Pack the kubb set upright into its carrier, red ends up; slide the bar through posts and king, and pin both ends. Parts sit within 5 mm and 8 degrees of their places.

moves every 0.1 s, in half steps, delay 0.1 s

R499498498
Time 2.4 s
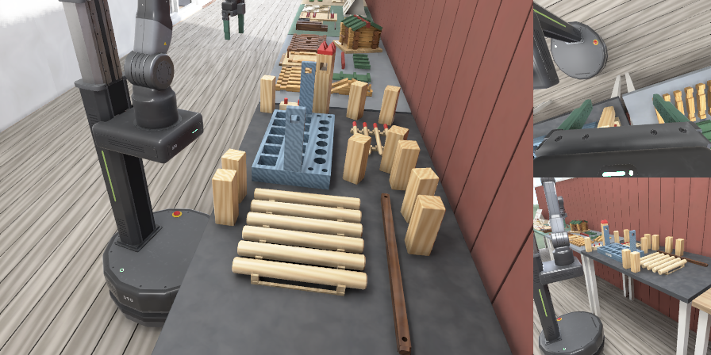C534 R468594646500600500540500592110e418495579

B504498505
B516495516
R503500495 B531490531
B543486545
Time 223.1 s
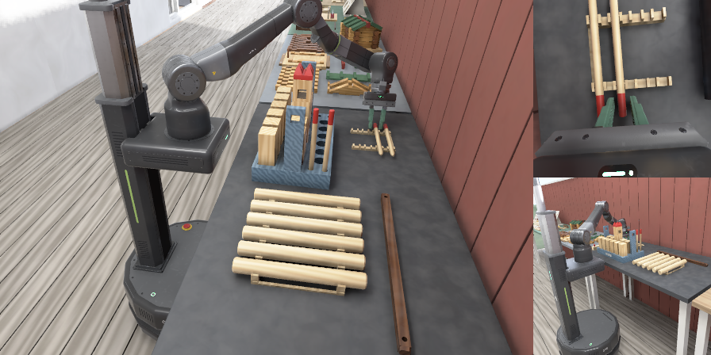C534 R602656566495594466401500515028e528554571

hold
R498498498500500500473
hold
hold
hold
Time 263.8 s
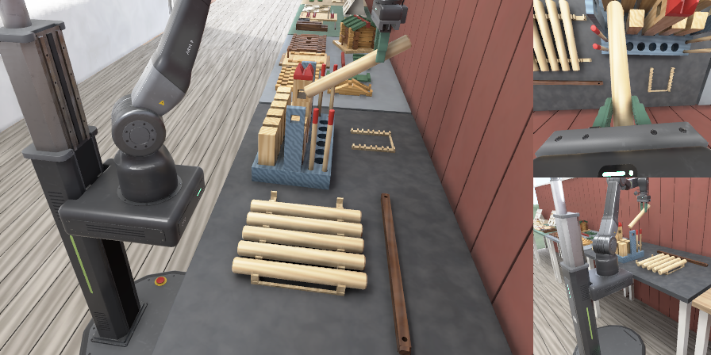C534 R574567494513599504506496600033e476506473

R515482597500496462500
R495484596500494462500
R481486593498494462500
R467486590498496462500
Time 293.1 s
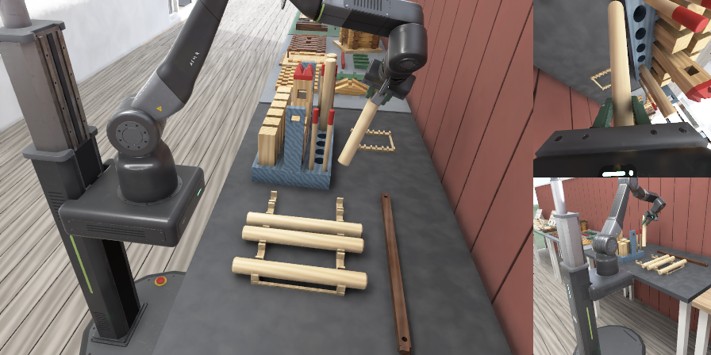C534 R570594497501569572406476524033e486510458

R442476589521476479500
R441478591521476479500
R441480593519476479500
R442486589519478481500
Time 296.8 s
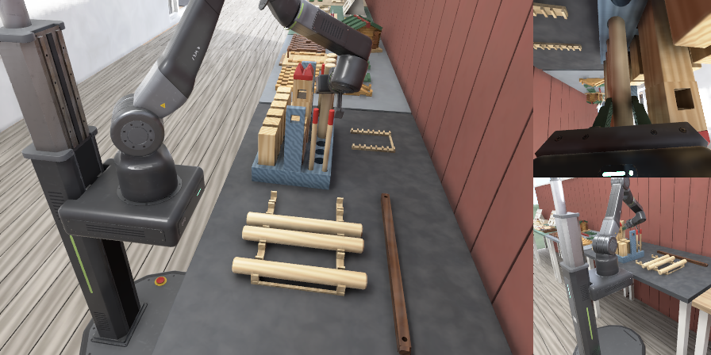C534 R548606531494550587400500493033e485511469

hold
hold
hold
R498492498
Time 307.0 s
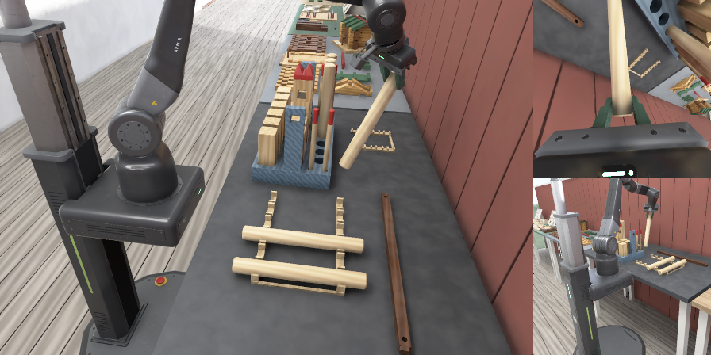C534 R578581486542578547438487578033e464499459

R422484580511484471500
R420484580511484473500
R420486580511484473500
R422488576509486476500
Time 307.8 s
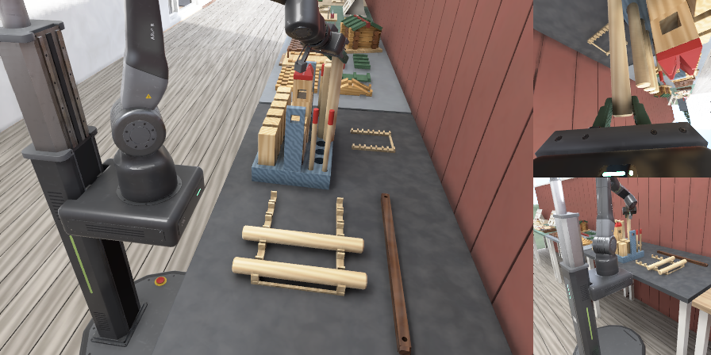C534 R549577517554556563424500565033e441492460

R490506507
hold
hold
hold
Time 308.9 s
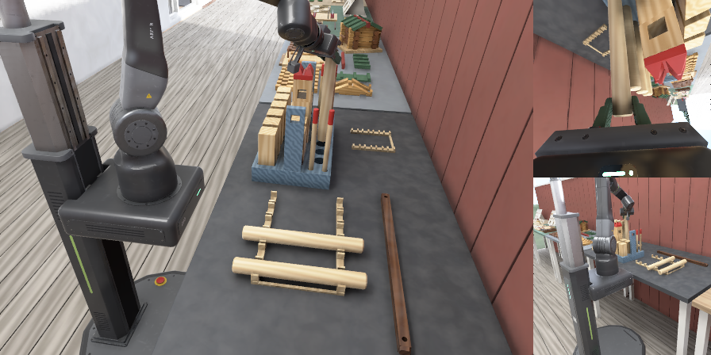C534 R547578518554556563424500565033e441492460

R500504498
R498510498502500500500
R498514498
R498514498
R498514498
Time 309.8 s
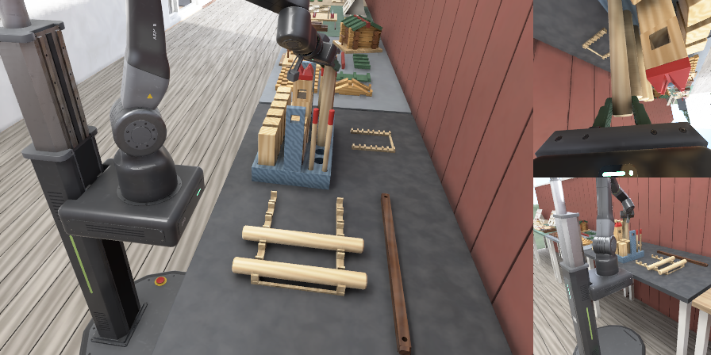C534 R547585518554556563424500565033e445493461

R500534498
R500528498
R498518498
R496508498
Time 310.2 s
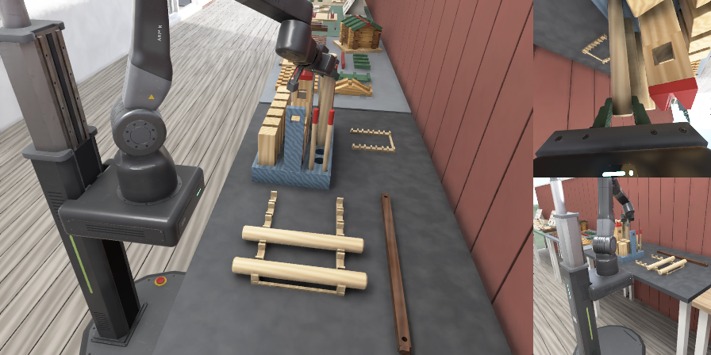C534 R547591518554556563424500565033e449494462

hold
hold
hold
R498502500500500500510
R498502500500500500509
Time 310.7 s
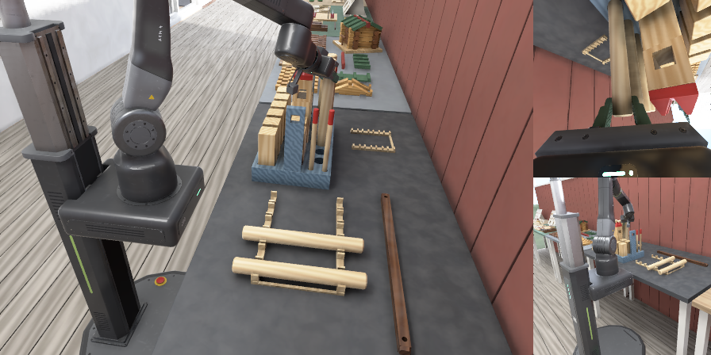C534 R547592518554555563424500565033e449494462

hold
hold
R500494498
R500484498
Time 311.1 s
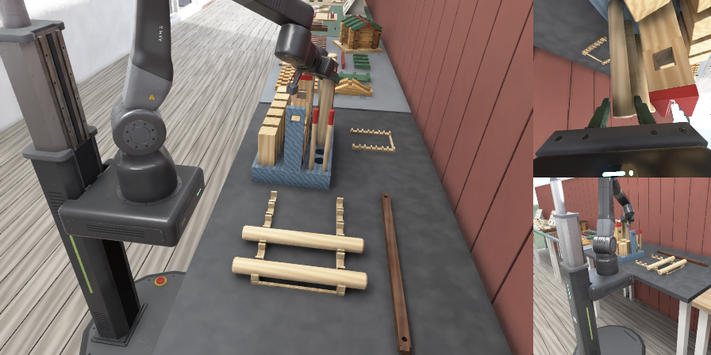C534 R547592518554556563424500565042e450494462

R498468498
R498450500
R500444492498502504500
R501450478497506510500
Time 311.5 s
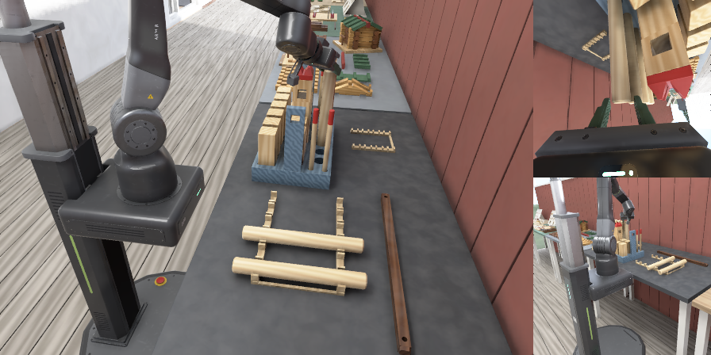C534 R547583518554557563424499565042e443493460

R504470456495508514504
R507492432493510520500
R507510412491514526500
R507524402489516529500
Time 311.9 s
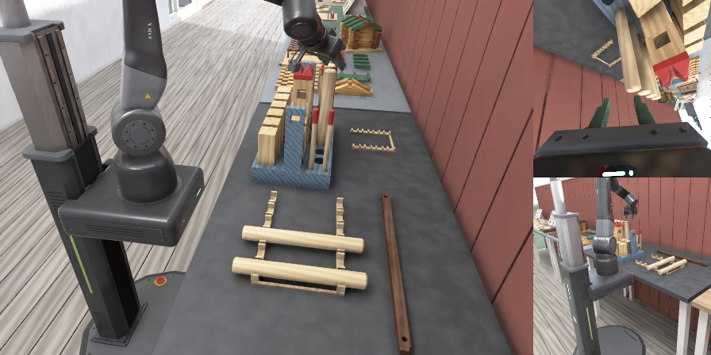C534 R549581502548569554431491572046e441492458

R507532400488516531500
R507536402488516533500
R507538404488516533500
R505538408488518533500
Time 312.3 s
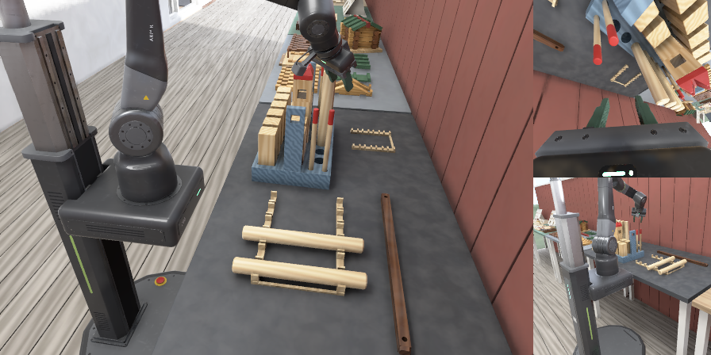C534 R550588481535583543444482581046e447493456

R503540410486518533500
R503538410486516531500
R501536412488516533500
R499532412488516533500
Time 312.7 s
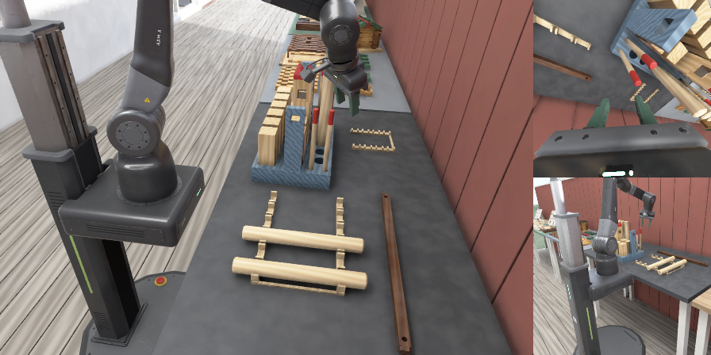C534 R551595464521592532457479588046e458496455

R500530412488516533500
R497528412488516531500
R498528412488516531500
R498528412488516533500
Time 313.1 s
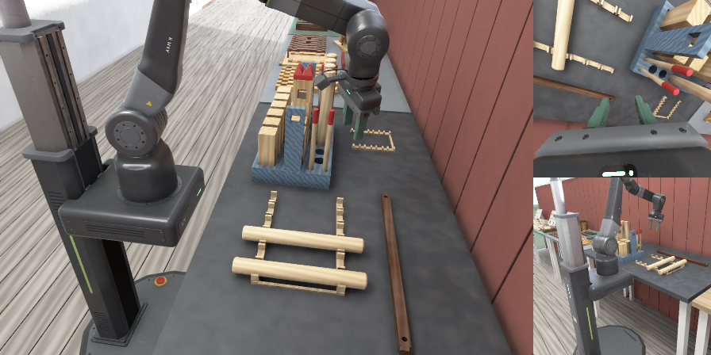C534 R551602445502597523473479594046e470501450

R497532412488516533500
R496534414488516531500
R496538416488516531500
R496544418488516533500
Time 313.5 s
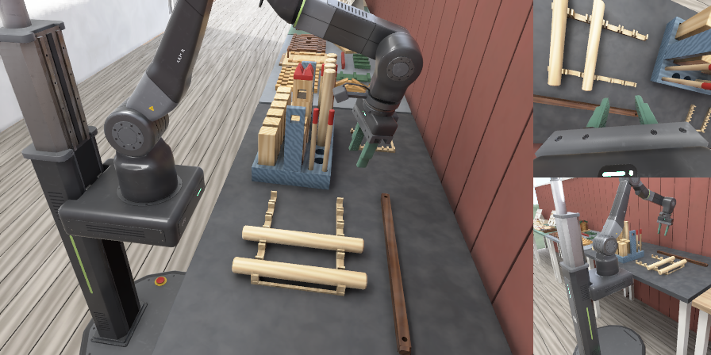C534 R551609426481597515490483598046e484509444

R496556422488516533500
R494564430488516533500
R493574442488516531500
R494582458487516529500
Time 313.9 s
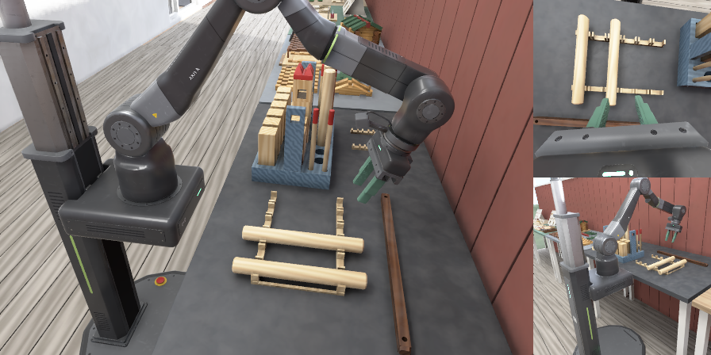C534 R550623411459591511505491599046e500524436

R493582474489514527500
R493574488491510522500
R494556498493508514500
R496536502494504508500
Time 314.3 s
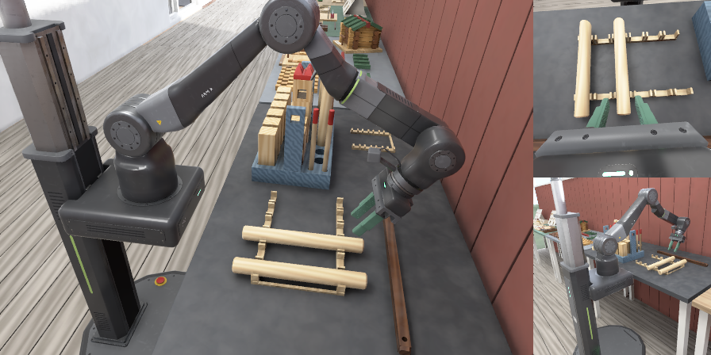C534 R549639407445583509515499599046e511538433

R498518500
R498506500
hold
hold
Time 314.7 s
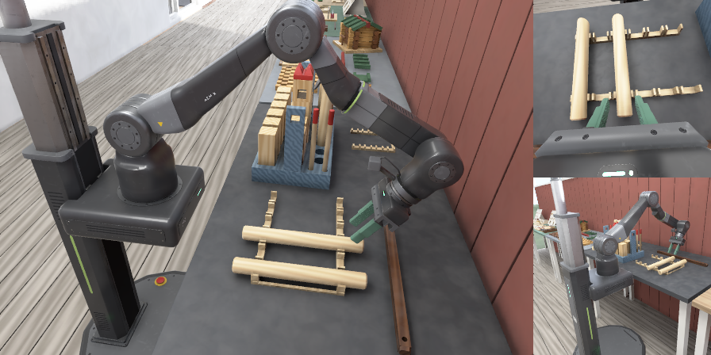C534 R549641407444582509515500599046e512540433

hold
hold
hold
R498498502
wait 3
R500506502
R502514502
R504526502500502498500
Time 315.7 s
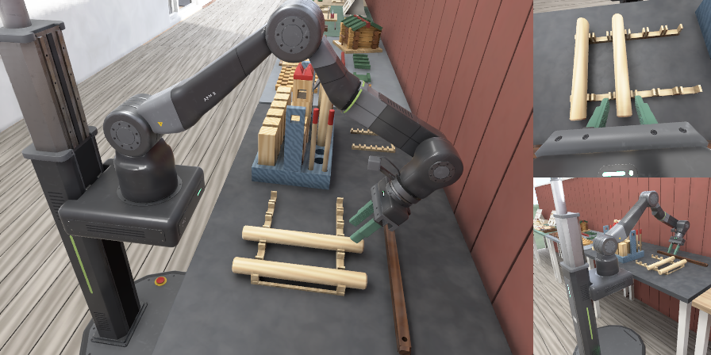C534 R549642407444583509515500599046e513541434

R502536502
R500538500
R498538500
R498528500
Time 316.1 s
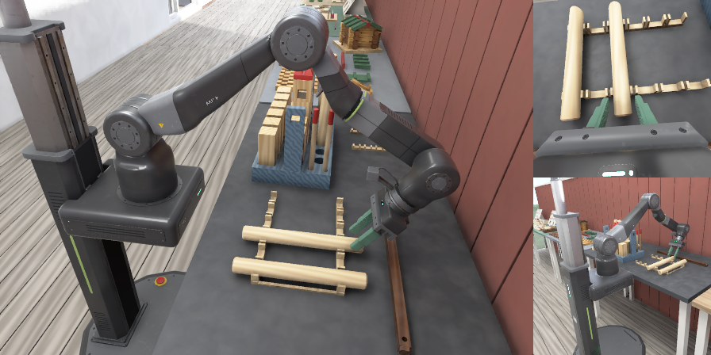C534 R550650408445583509516500599046e516545433

R498518502
hold
R498502500
hold
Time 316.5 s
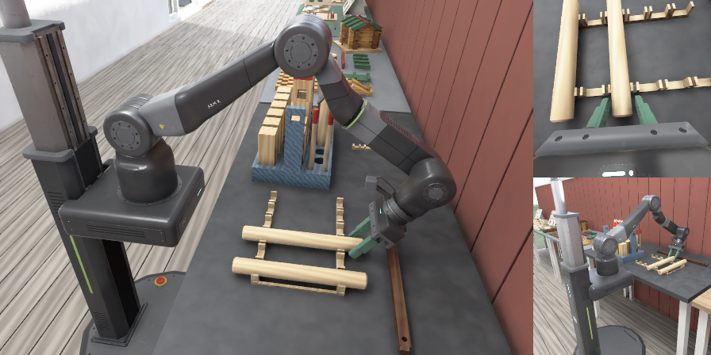C534 R550654408445583509516500599046e517547433

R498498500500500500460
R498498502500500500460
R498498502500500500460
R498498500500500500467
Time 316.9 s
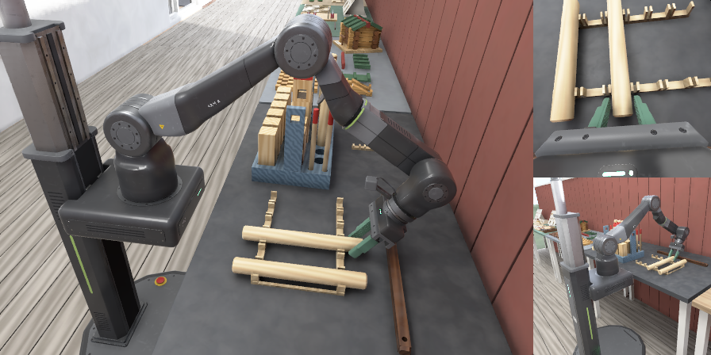C534 R550654408445583509516500599033e517547433

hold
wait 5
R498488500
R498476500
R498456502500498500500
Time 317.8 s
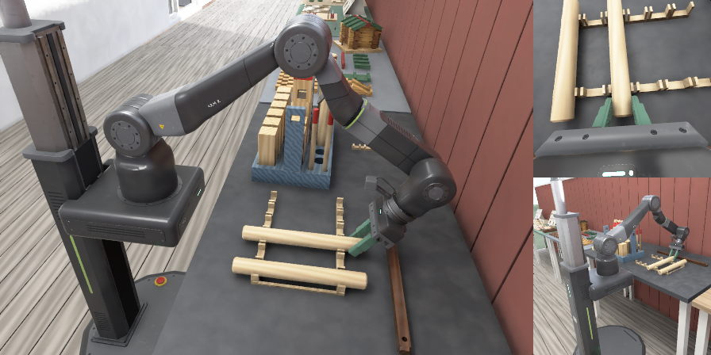C534 R550652407445583509516500599033e516545433

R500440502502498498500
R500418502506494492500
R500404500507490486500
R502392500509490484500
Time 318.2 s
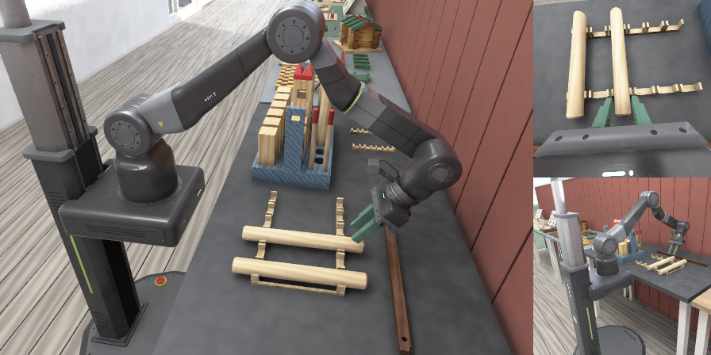C534 R550638408448585509513497599017e509534434

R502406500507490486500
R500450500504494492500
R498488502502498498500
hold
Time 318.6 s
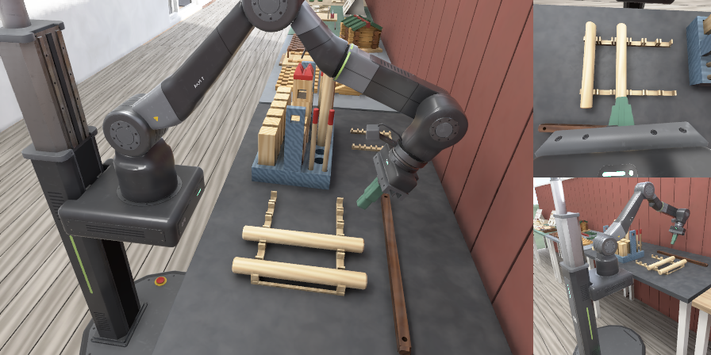C534 R550623408455589510507492599000e502526435

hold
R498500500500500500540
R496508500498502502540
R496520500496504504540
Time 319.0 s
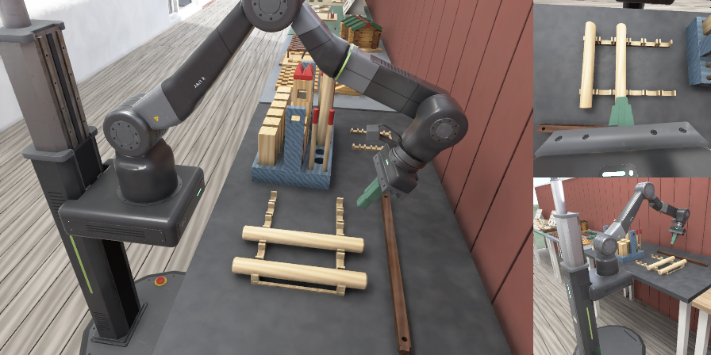C534 R550624407455589510507492599000e503527435

R496538502496504508540
R496550502495506510540
R496556502493508512520
R494552500493508510500
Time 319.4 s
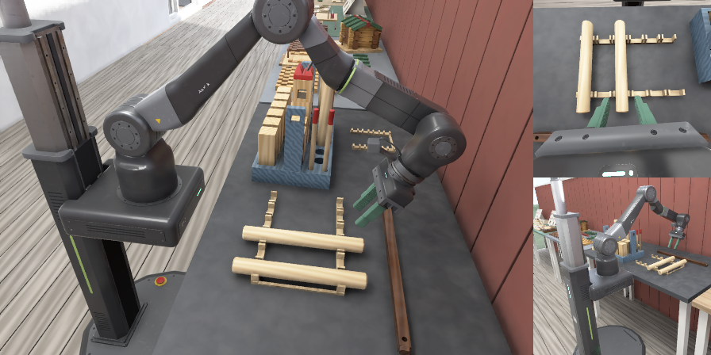C534 R550634408449585509512497599046e509534434

R496542500494506508500
R496528500496504506500
hold
R498502500
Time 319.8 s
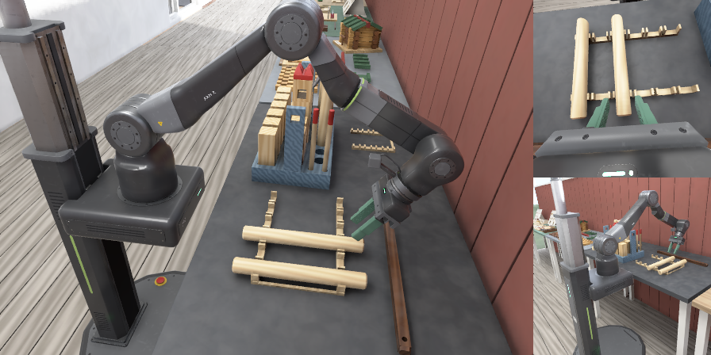C534 R549641408445583508515500599046e512539434

hold
hold
R498506502
R496514502
R496528502502500500500
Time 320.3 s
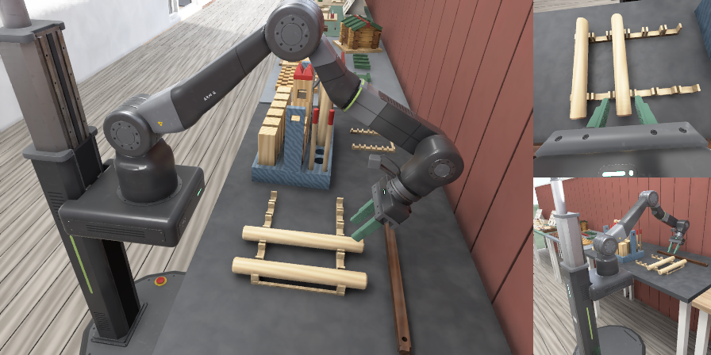C534 R549642408445583508515500599046e513540434

R498538500
R498542500
R498538500
R498530502
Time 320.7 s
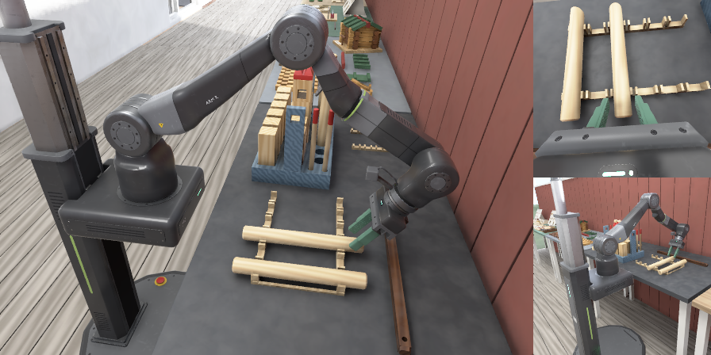C534 R549650408445583509515499599046e516545433

R498520500
R498508500
R498502500
R498498502500500500460
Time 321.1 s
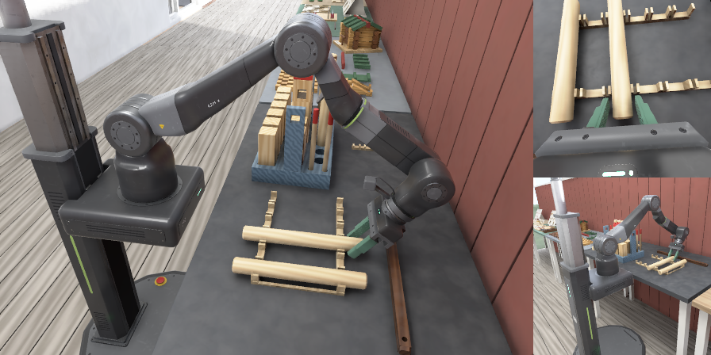C534 R549654408445583509515499599046e516546433

R498498502500500500460
R498498500500500500460
R498498500500500500461
hold
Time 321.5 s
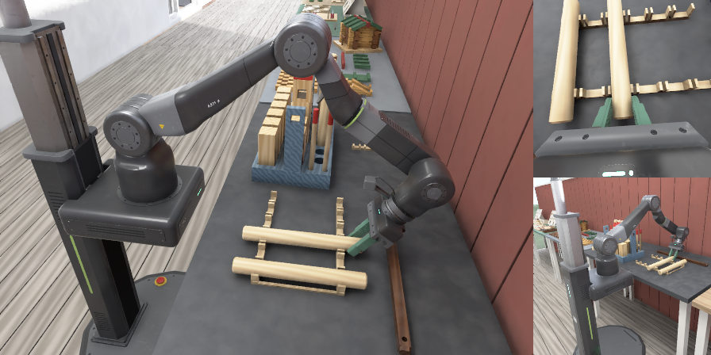C534 R549654408445583509515499599033e516546433

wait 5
R498488500
R498476500
R498456500500498498500
R500438502502496496500
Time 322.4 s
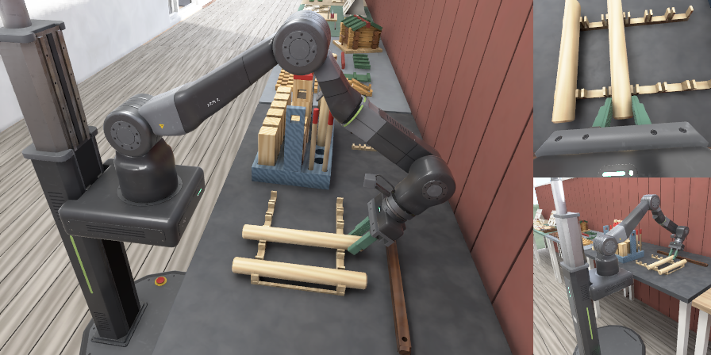C534 R549650408445583509515499599033e514543433

R502416502505492490500
R502402502509490486500
R500392500511488483500
R502388502511486481500
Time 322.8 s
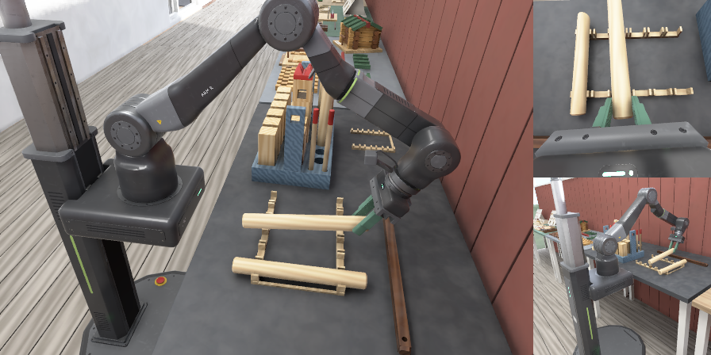C534 R550632408453588510509494599033e505529435

R502386502511486479500
R502386502511486479500
R502386502511486479500
R502386504513484479500
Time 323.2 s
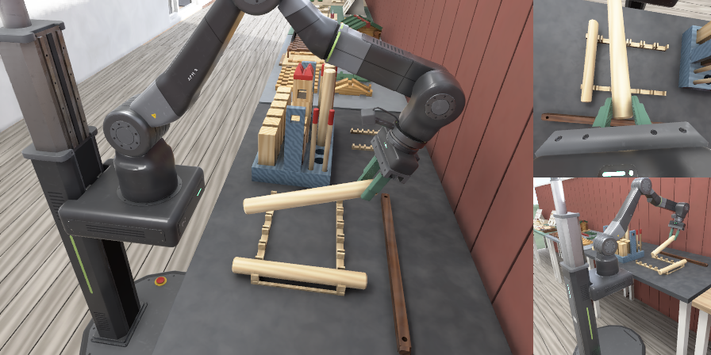C534 R551608408466593513496485599033e491515436

R504386504513484479500
R502388504513484477500
R501392512513484477500
R495396524513484477500
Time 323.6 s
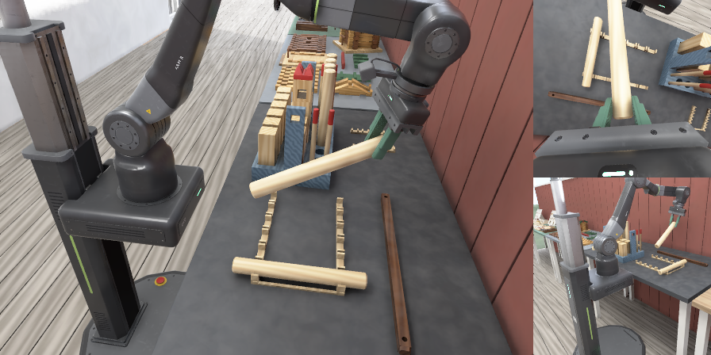C534 R552584409481596518481478596033e479507437

R490404547513484477500
R484414569513484477500
R478424585513484477500
R477432593513484477500
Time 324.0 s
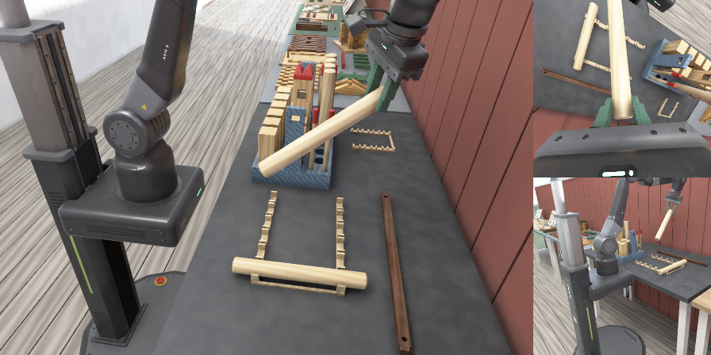C534 R549565420495596526465474590033e465499443

R479436595513484477500
R479440597513482475500
R481442601513482475500
R483442603513482475500
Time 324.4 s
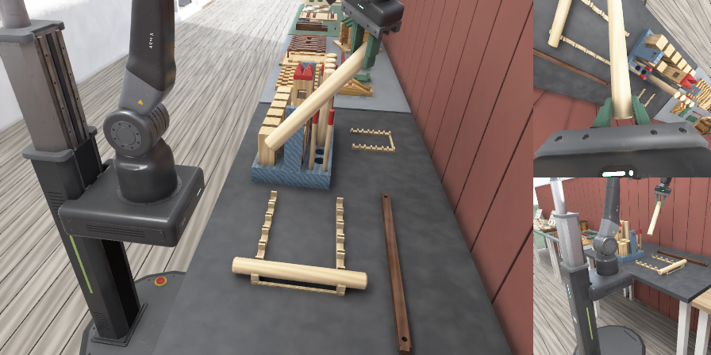C534 R545551441509593535449474582033e449494449

R485444603515484477500
R487446605515484477500
R491448607513484477500
R496452608513484477500
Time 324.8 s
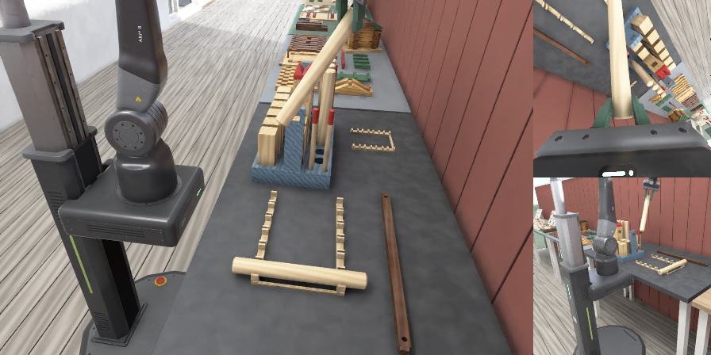C534 R543540464521586546435477573033e437491452

R498456608513484475500
R502460610513484475500
R502468608513484477500
R505482602511484481500
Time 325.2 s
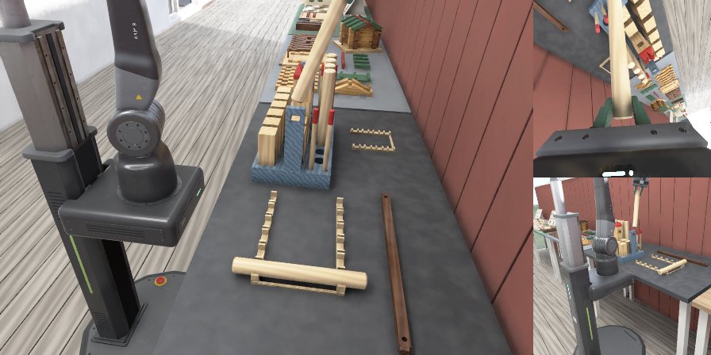C534 R543530490530576558422484561033e432491454

R504508582509488484500
R503536562509490484500
R502566536511488483500
R501588516509488484500
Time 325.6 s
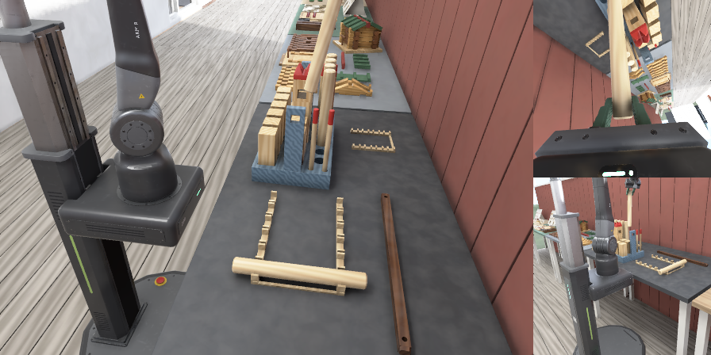C534 R543535504533568565416490554033e431491454

R502604504509488482500
R500608500509488482500
R500610498507490486500
R500608498506492492500
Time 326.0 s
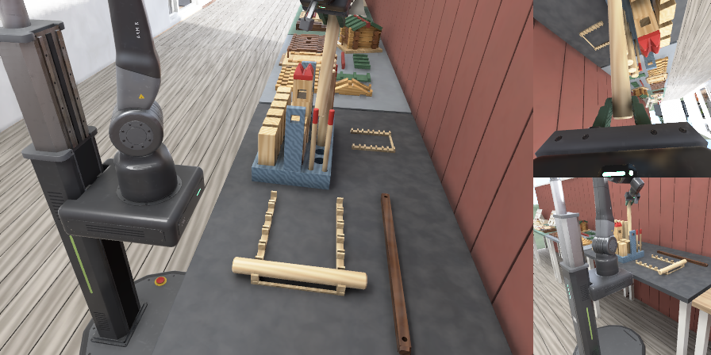C534 R544557505536558573411498545033e435491455

R500594498502496496500
R498576498
R496552498
R498530498
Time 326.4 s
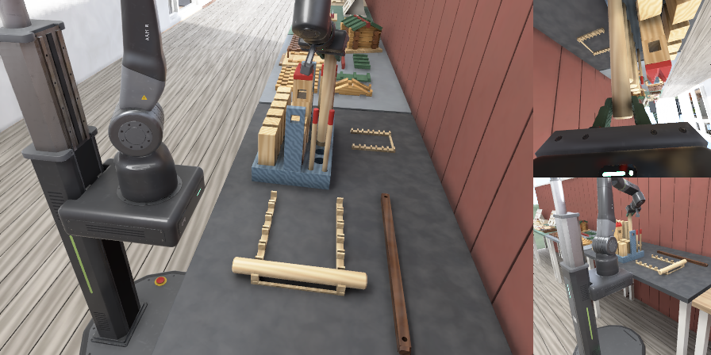C534 R544577505536556575410500543033e444492456

R498512498
R498502498
hold
hold
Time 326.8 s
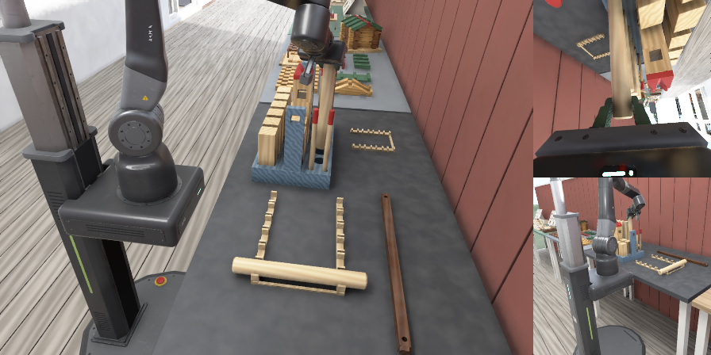C534 R544579505536556574410500543033e445493456

hold
R500504498
R500510498502500500500
R500512498
R500514498
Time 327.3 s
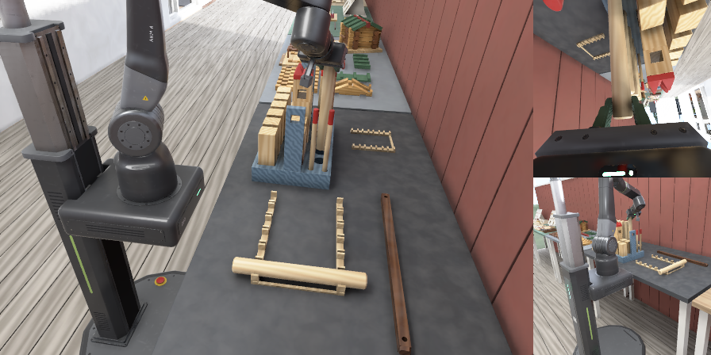C534 R544580505536556575410500543033e446493456

R498514500
R498514500
R498516498
R498522498
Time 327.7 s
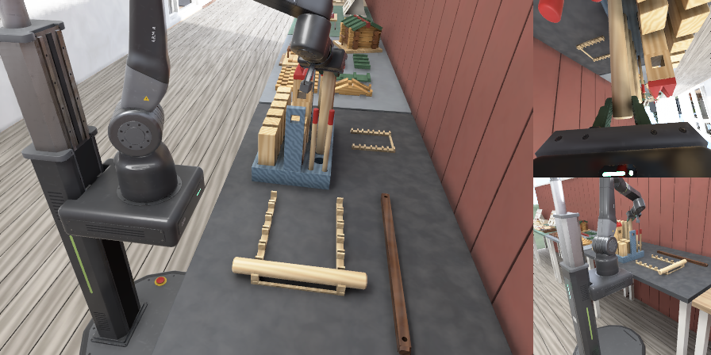C534 R544585505536556575410500543033e449494456

R498530500
R498534500
R498528498
R498518498
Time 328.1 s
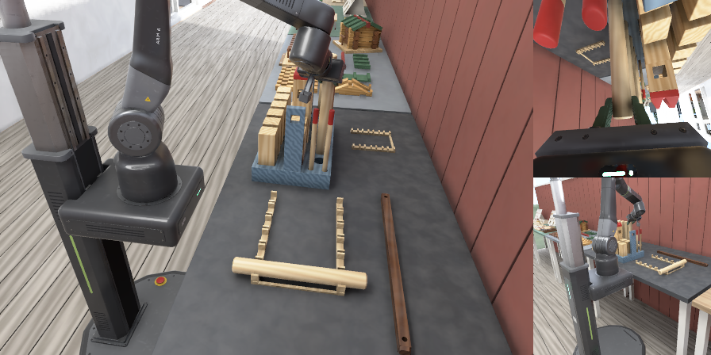C534 R544591505536556575410500543033e453495457

R498508500
R498502500
hold
hold
hold
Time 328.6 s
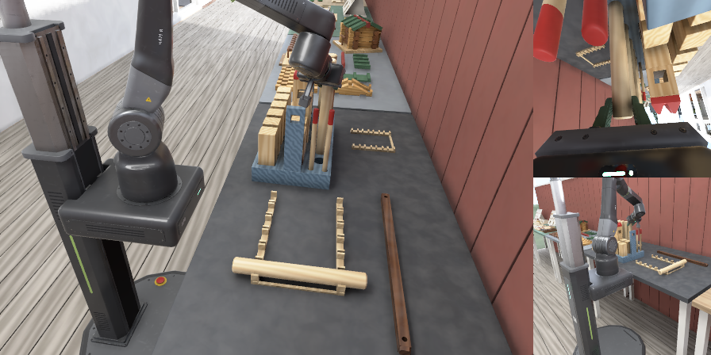C534 R544592505536556575410500543033e454495457

hold
R498498500500500500510
R498498498500500500509
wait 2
R498498500
hold
R498494500
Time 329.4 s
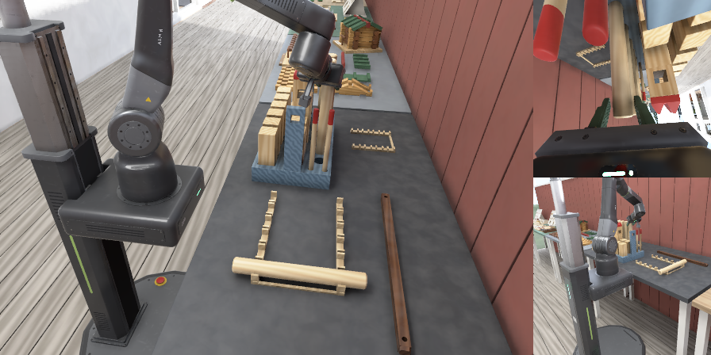C534 R544592505536556575410500543042e454495457

R498484500
R498468500
R498450498
R498442492498502502500
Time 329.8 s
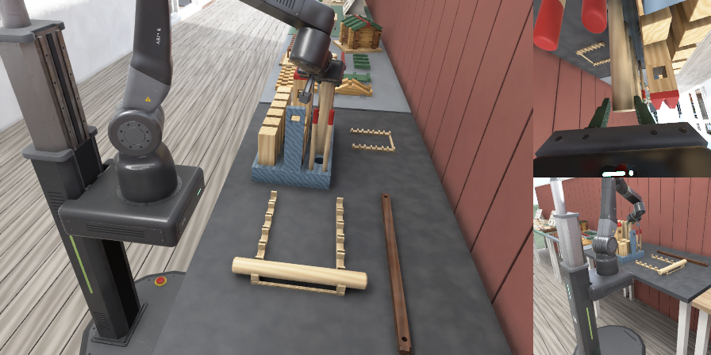C534 R544588505536556575410500543042e450494456

R499446482496506506500
R502462464495508512500
R505486440491512516500
R506508420489514521504
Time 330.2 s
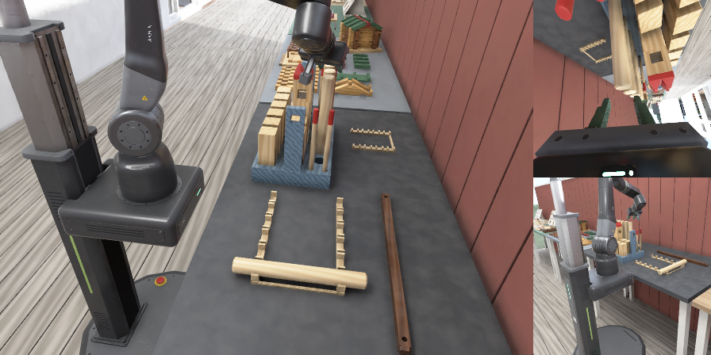C534 R545578499535561571412496547042e444492455

R505526408487516527500
R507538404485518529500
R507542404483520529500
R503546408483520529500
